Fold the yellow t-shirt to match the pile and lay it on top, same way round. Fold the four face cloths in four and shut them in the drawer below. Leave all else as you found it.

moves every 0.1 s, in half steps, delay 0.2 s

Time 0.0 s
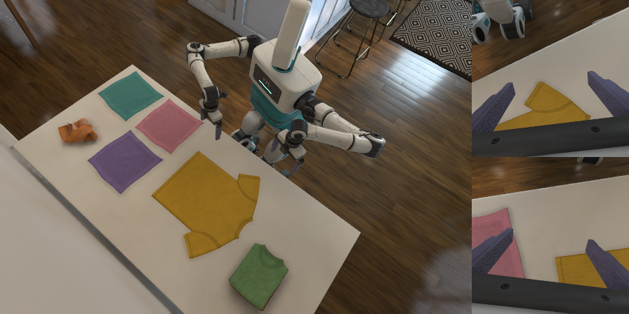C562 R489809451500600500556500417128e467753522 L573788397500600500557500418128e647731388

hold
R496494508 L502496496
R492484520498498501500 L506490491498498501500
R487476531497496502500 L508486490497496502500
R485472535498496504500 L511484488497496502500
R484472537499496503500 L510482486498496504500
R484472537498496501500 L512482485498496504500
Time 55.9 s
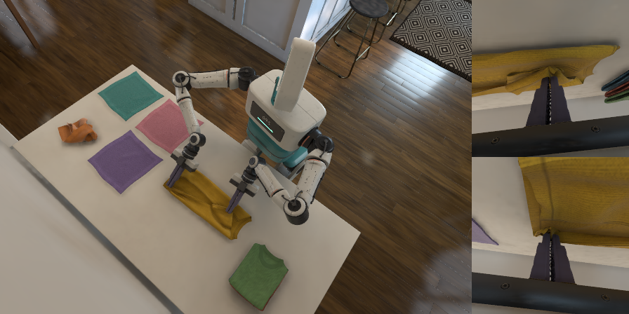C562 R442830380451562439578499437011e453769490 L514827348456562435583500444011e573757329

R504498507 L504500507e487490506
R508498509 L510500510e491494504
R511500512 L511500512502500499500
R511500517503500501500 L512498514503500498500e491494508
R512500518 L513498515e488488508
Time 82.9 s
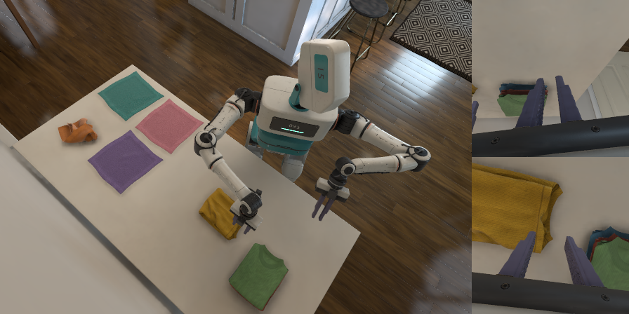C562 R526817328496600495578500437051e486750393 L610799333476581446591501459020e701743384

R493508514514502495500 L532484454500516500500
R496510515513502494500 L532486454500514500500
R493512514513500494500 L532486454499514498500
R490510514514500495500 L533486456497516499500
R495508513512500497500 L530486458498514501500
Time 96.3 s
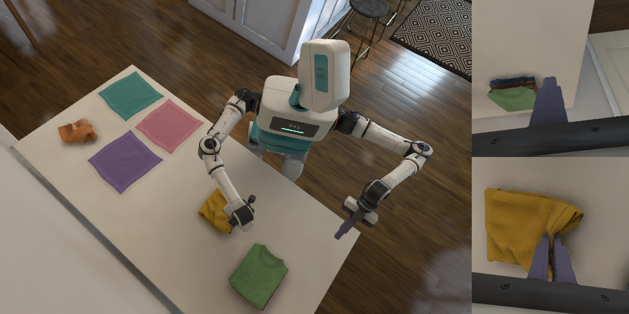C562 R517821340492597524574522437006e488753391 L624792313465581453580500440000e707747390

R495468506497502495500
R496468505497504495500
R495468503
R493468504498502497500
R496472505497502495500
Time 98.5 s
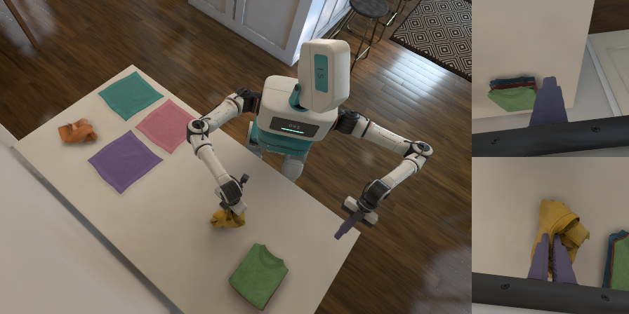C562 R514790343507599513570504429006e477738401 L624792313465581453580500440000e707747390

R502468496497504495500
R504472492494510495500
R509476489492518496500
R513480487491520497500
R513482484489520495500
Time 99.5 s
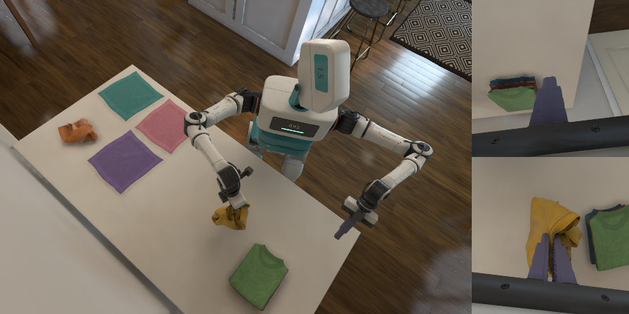C562 R518777337516599495548487413006e475734405 L624792313465581453580500440000e707747390

R515486483491520497500
R515484483489520495500
R514484481489522495500
R514484481489522495500
R515484480489520495500
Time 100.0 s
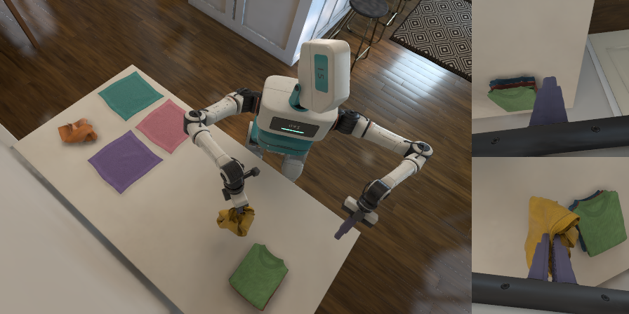C562 R522773332518597482529478407006e475732406 L624792313465581453580500440000e707747390

R514486478492520496500
R513490477491520497500
R514492471489520498500
R512494468487520502500
R511496463485520503490
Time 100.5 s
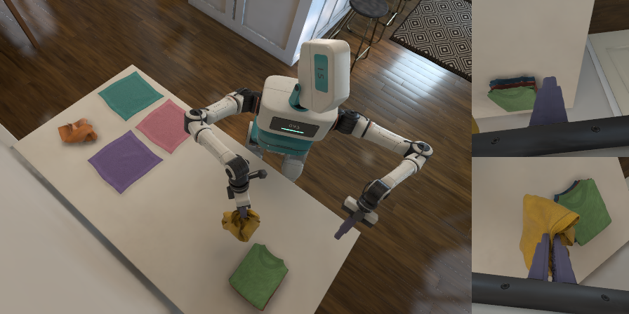C562 R526769326517594470509468406006e476731406 L624792313465581453580500440000e707747390

R512498461485520503500
R512498458485520503500
R511498459485520503500
R511500459488518503500
R511500459488520503500
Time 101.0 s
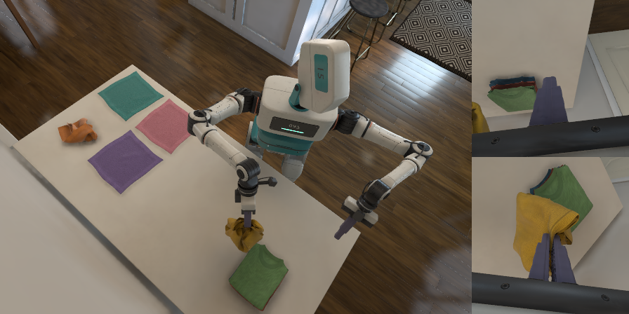C562 R529769316507589456492456410005e481729402 L624792313465581453580500440000e707747390

R512500458485520503500
R512498458485520503500
R511498459485520503500
R511500459485520503500
R512500461485520503500
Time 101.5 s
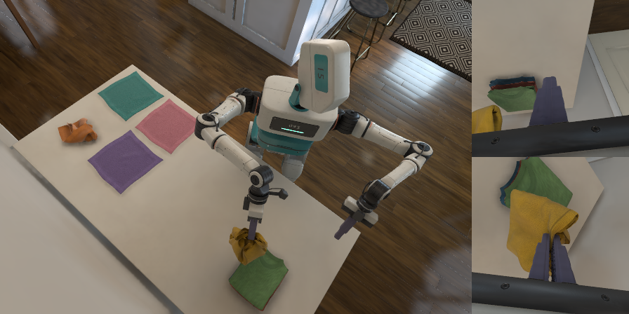C562 R532769304495584445478446419005e490727397 L624792313465581453580500440000e707747390

R511498459486520505500
R511498459486520505500
R511500459485520503500
R509500460483520504500
R506500462483518504500
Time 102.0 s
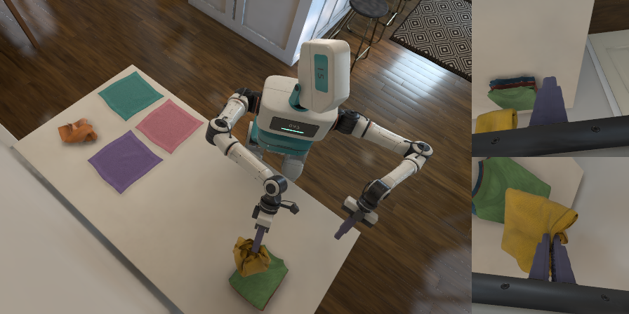C562 R536769291479575437464434434005e502728391 L624792313465581453580500440000e707747390

R504500463487512506500
R501502466490506507500
R499502467490504507500
R497502468489504505500
R496504469490504507500
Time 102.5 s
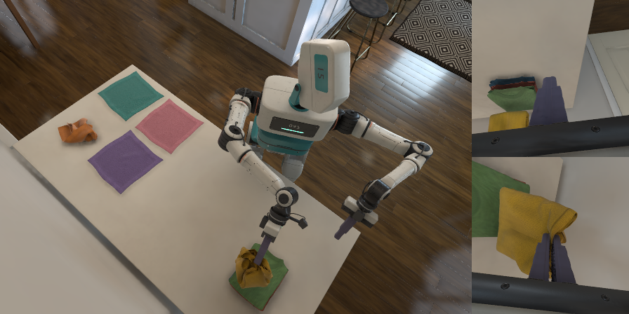C562 R537769282469567432461426445005e512730387 L624792313465581453580500440000e707747390

R496504469490504507500
R496502469490504507500
R493502468490504507500
R495504467490502507500
R496502469488502508500
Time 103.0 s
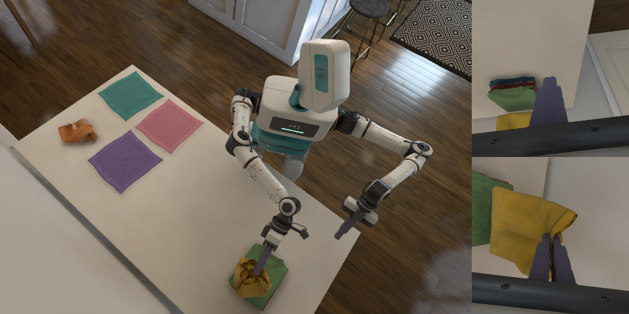C562 R535770274463559428464420453005e520735385 L624792313465581453580500440000e707747390

R496502469488504508500
R495502472490504507500
R499502484
R498500494497500502500
R500498500
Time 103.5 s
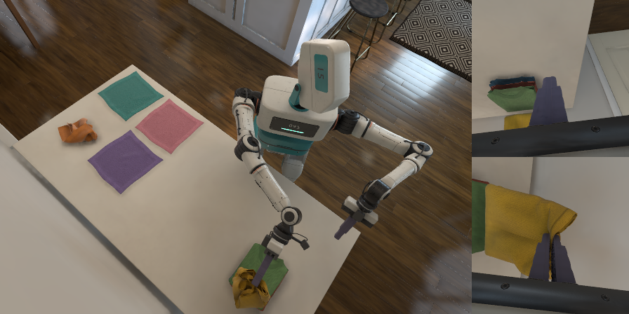C562 R534771266457550425468414461004e528740383 L624792313465581453580500440000e707747390

hold
hold
hold
hold
hold
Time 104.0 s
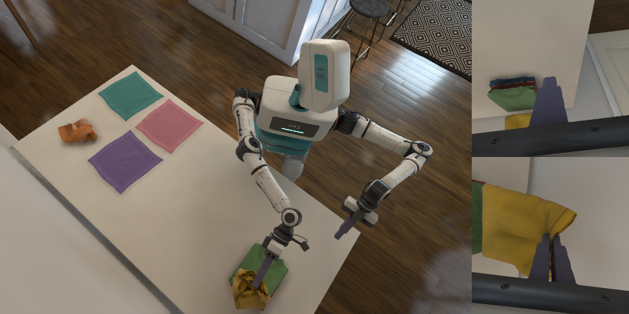C562 R534771265457549424468413461004e528740383 L624792313465581453580500440000e707747390

hold
hold
hold
hold
hold
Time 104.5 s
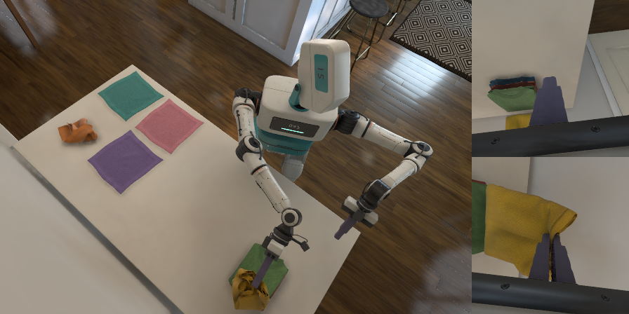C562 R534771265457549424468413461004e528740383 L624792313465581453580500440000e707747390

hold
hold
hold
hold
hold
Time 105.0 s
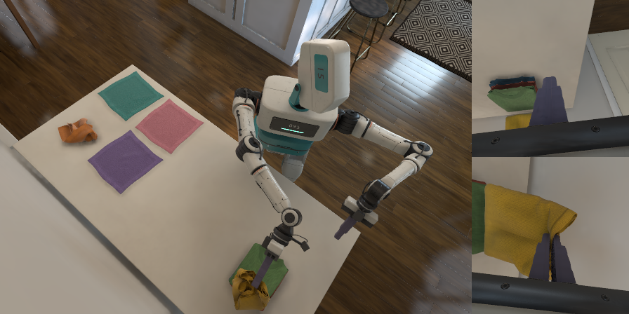C562 R534771265457549424468413461004e528740383 L624792313465581453580500440000e707747390

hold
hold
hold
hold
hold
